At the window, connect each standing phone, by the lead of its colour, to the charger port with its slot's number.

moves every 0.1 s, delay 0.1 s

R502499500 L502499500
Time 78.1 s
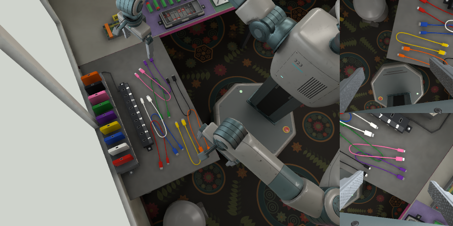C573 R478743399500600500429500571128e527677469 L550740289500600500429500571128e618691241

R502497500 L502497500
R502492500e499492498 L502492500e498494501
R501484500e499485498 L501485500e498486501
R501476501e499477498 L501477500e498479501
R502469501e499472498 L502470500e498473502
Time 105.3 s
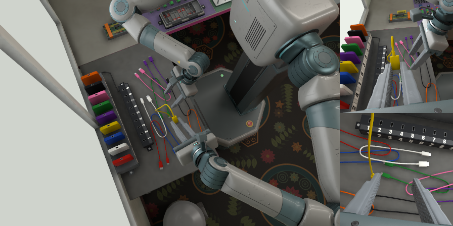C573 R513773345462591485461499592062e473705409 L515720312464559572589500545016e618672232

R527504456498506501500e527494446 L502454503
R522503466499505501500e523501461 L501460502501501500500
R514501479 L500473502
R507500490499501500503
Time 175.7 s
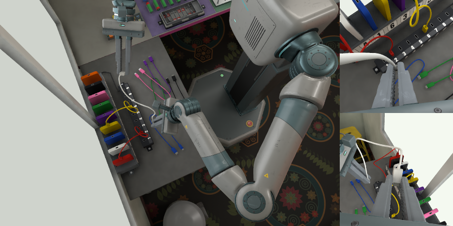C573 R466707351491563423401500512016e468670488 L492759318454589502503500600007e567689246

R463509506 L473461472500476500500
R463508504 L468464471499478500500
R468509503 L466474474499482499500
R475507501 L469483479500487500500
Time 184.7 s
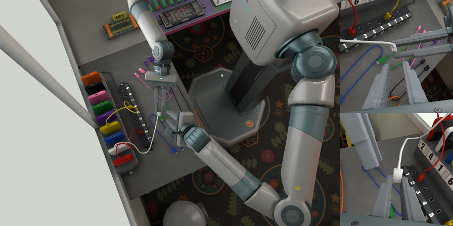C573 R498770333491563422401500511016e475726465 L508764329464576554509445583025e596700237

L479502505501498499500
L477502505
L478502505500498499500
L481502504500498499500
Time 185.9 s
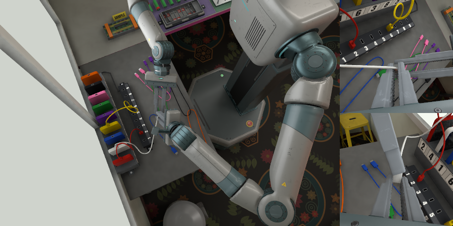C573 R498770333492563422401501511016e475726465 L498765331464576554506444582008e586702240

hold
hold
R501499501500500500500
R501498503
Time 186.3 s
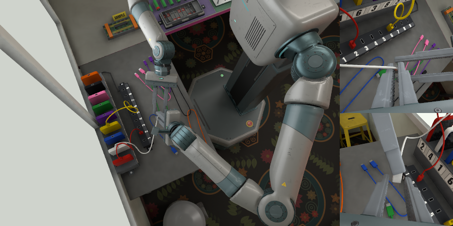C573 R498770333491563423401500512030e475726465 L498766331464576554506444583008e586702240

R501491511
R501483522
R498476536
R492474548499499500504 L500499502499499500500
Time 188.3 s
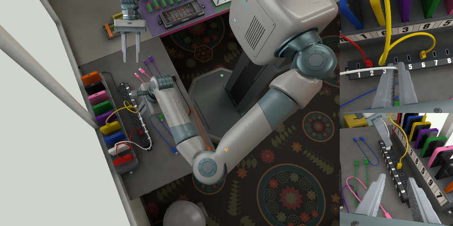C573 R469759390497557418400500503043e485678517 L475779335461591485462499592008e543709270

L484510492
hold
R503499499 L496502497
hold
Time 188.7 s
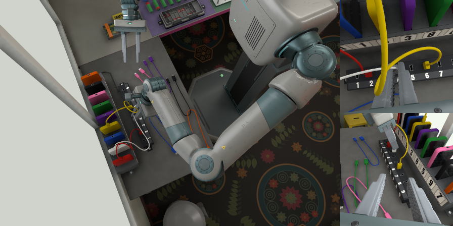C573 R469759389497557418400500503043e485678517 L470783333461591484461500592008e541710272

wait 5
L502499499
hold
hold
hold
L502506500
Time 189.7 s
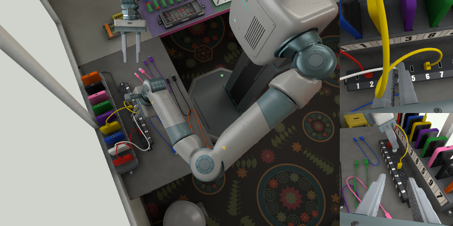C573 R469759389497557418400500503043e485678517 L470783333461591484461500592008e541710272

L503513500500499500500
L503515500
L502513500
L501509500500500500500
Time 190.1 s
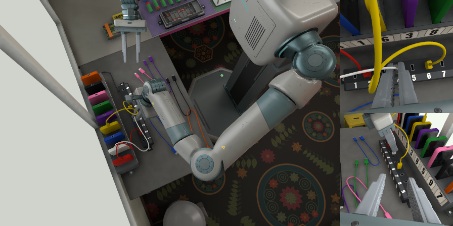C573 R469759389497557418400500503043e485678517 L470787333461591483460500592008e542713273

L501508500
L501508500
L502509500
L502510500e499502502
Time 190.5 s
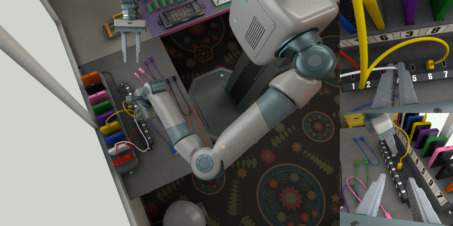C573 R469759389497557418400500503043e485678517 L470789333461591483460500592008e542714274

L502512499e500503502
L502511499
L502510499
hold
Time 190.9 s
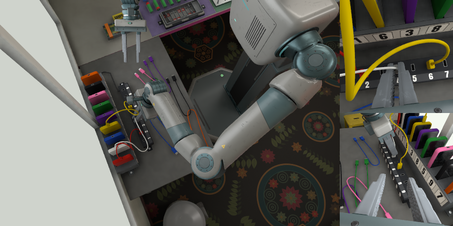C573 R469759389497557418400500503043e485678517 L470791333461590483461500592008e542714274

hold
L502503499
L502500499
L502498499
hold
L502497499
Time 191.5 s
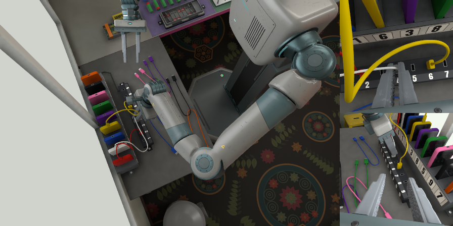C573 R469759389497557418400500503043e485678517 L470791333461591484461500592008e542714274

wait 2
L502499500
L502500500
L502501500
L502501499500500500511
hold
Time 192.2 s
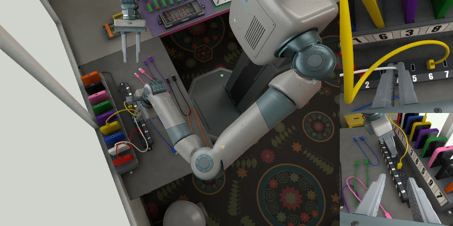C573 R469759389497557418400500503043e485678517 L470791333461591484461500592008e542714274

hold
hold
R503499499 L501498500
R504500502502502500500e500502499 L504494502
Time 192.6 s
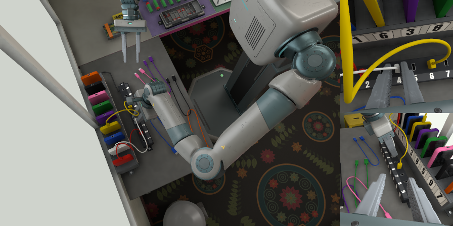C573 R469759389497557418400500503043e485678517 L470791333461591484461500592019e542715273

R504501504504505500500e503504504 L507489503
R503501506506507500500e507511509 L509485503
R502501509507509500497e510516511 L513483504500500500503
R502502513509511499500e511518511 L527483511
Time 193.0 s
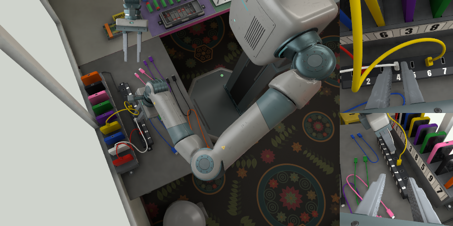C573 R470760391492562422400500510040e487681520 L473787334461591484461500592022e542713273

R502503517511515499500e510515511 L542484518500500499503
R503503520513517498500 L555485521500502499500
R504503520513518497497 L559488518500506498500e509501491
R504503521513518496500 L552491506501512496500
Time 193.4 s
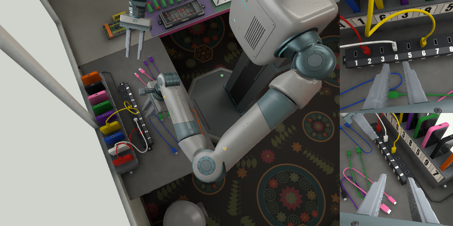C573 R470761398481572433404500527037e490685523 L488782340462591485463500593025e544713271

R504504521513518496500 L541493493502517494500
R505504522513518495500 L528495481502520493500
R505503522513518495496 L521496476502522492500
R506503522513518494500 L516496473501523492500
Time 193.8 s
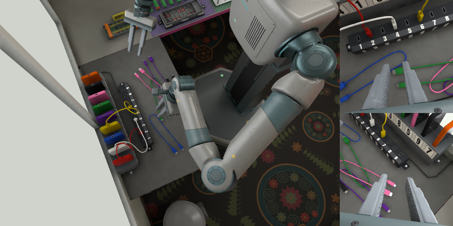C573 R471762404474581447410500544033e490685522 L498781337465593492480500598025e550710264

R507503522513518493500 L515496473501523492500
R507503522512518492500 L515496473501523492500e526472474
R507502521511518492497 L515496472500523493500e525474477
R507502519510516492500 L515496471499523493500e522473480
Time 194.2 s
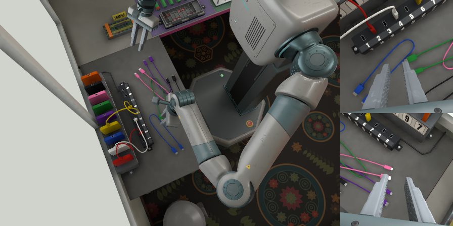C573 R474764412472590467423500564030e486684517 L503779326474597502510500599025e561699251

R506502516509513493500 L515496471499523493500
R505501511506508495500 L514496471498523492500
L515496471498523492500
L515496470497523493500
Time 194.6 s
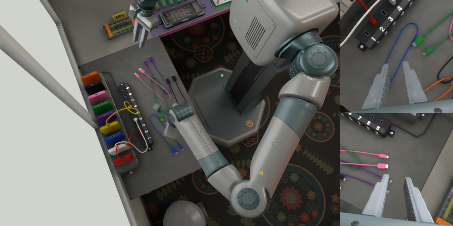C573 R475764416475594477431500573030e484684515 L508778316484598506536500593025e568692246

L515496470497523493500
L515496470496523494500
L515497470496523494500
L515499469495523494500
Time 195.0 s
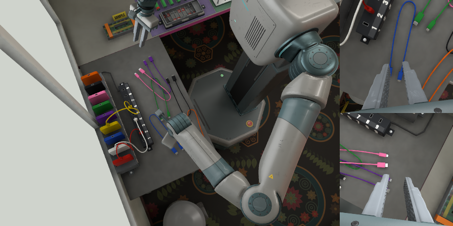C573 R475764417475594477431500573030e484684515 L512777307491599506557500582025e572688243

L514503470495522494500
L512517474495519495500
L509531480496515496500e498510502
L506538488497510498500e495515504
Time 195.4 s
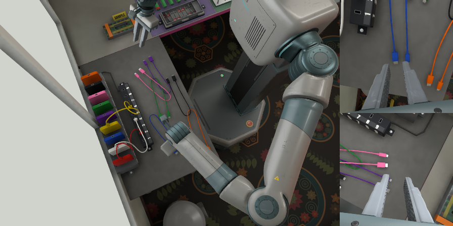C573 R475764417475594477431500573030e484684515 L516780298499600502575500566025e575685241

L503535494e495516504
L502522498e496510503
Le497505502
hold
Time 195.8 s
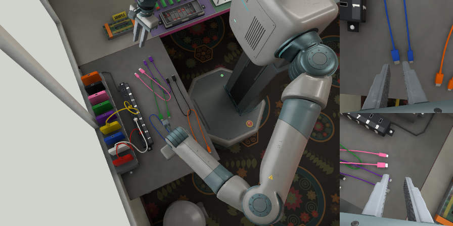C573 R475764416475594477431500573030e484684515 L517791296500600500579500561025e574690242

L501500500
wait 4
R502499499 L500499501
hold
hold
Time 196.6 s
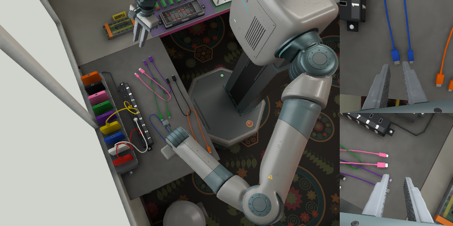C573 R475764416475594477431500573030e483684515 L516791296500600500579500561025e574690242

hold
L501501500
L501509500500498500500
L501518501500497500500
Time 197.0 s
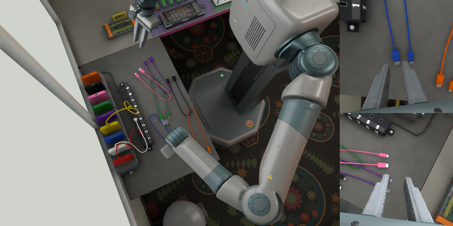C573 R475764416475594477431500573030e483684515 L516792296500600500579500562025e574691243

L501527501500496500500
L501529501500497500500
L502525500
L501518500
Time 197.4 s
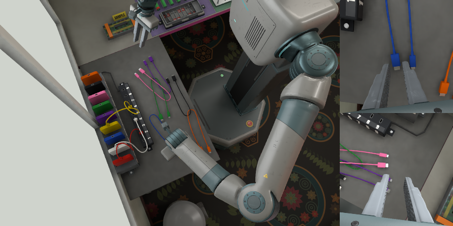C573 R475764416475594477431500573030e483684515 L516801296500600500577500564025e572696244

L501510500
hold
hold
L501500500500499500475
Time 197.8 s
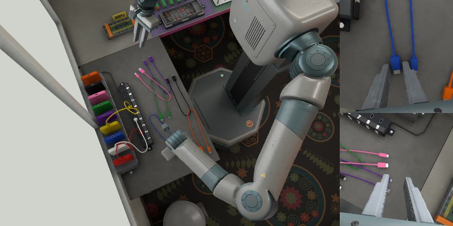C573 R475764416475594477431500573030e483684515 L516804296500600500576500564025e572698245

hold
L501499500
hold
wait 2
L501486500
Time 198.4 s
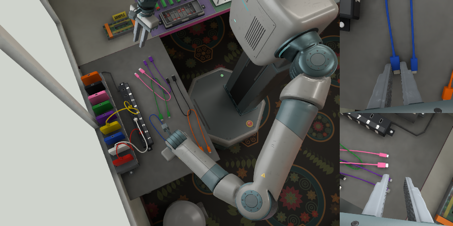C573 R475764416475594477431500573030e483684515 L516804296500600500576500565016e572698245

R501500498500501500503 L501472500
R504500487 L502458500501500501500
R509502473499502501504 L503451499503500502500e514472489
R515503456499503501500 L507446498507499506500e531471484
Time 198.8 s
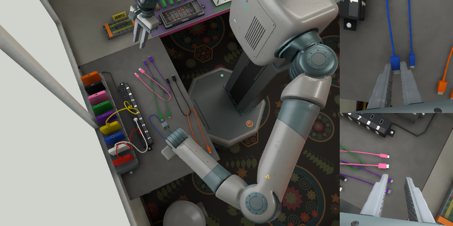C573 R476765414475594477432500573036e483684513 L516795296500600500576500565016e574694243

R522504444499503501503 L510443496511497509500e548471480
R529504438499504501500 L514444495514496513500
R534504438499504502504e469522411 L515446494516495515500
R540505441499504502500e476524408 L516447494517495517500
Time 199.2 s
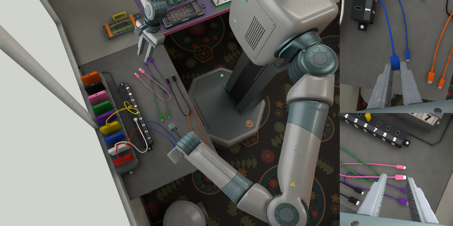C573 R484766393473594477436500576043e469692486 L520775294486598514573500568016e594683235

R542505443499504502503e483524406 L516446494517495517500
R541505443499504501500e491524407 L516446494517495518500
R538505441499504501503e499525408 L516446494517494518500
R536505440498504501500e506522411 L515446493517494518500
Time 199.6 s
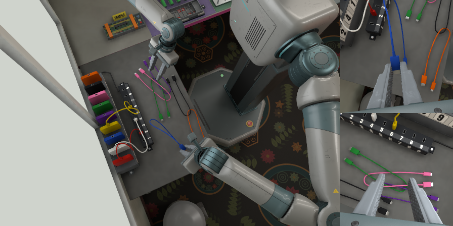C573 R495768376471593478439499579049e464698462 L525759292469590530569500572016e615680232

R535505439498504501504e512520414 L515445493516494518500
R534505439498504502500e517518418 L515444493515495519500
R534504439499504502503e521516421 L516444493515495519500
R534505440499504501500e526514425 L515442493514495518500
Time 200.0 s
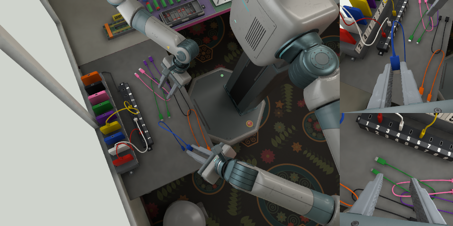C573 R507770352468592478443499582056e468706426 L530739289447573544564500577016e647677237

R534505440499504501504 L514442494513495517500
R534505439498504501500 L510442496509497512500
R534505439498504501503 L506444499506498508500
R533505440498504501500e539508439 L501445503
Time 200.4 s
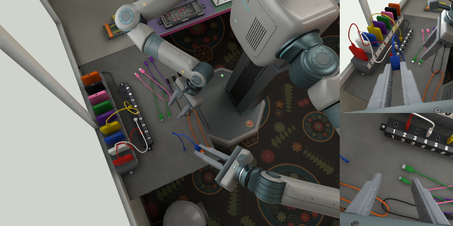C573 R518773331465592480448499585063e478711402 L534720286435558549560500580016e662675242

R531504442498504501500e539504444 L498449508
R527503451 L494461516
R522502462498502501500 L491476522
R514501478 L492489520
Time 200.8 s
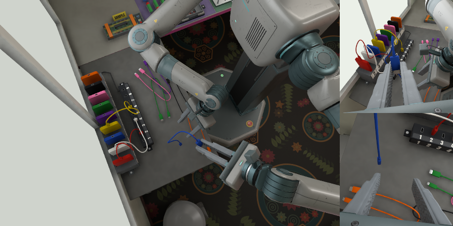C573 R527774313464591480451499587063e490712385 L533706290434557549560500580016e660674241

hold
hold
hold
hold
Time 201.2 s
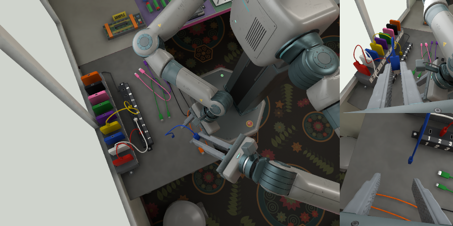C573 R529774311463591479451500587063e492712383 L531705293434557550560500580016e658674241

hold
hold
hold
R499499502 L500499503
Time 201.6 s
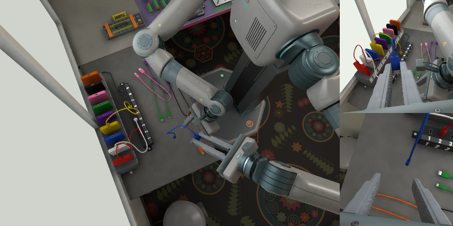C573 R529774311463591479451500587063e492712383 L531705292434557550560500580016e658674241

hold
hold
hold
hold
